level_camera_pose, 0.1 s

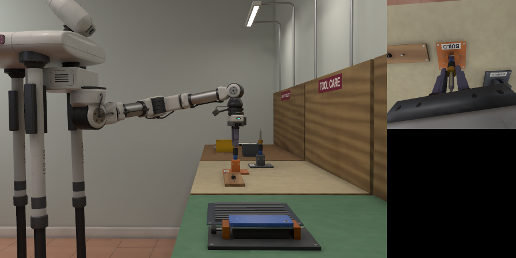R 178 126 1703, -1 100 0, -12 0 99, 21. Camera 255, 0 4 100, 100 1 0
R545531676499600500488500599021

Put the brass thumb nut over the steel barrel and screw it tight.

R545532676499600500493500600031
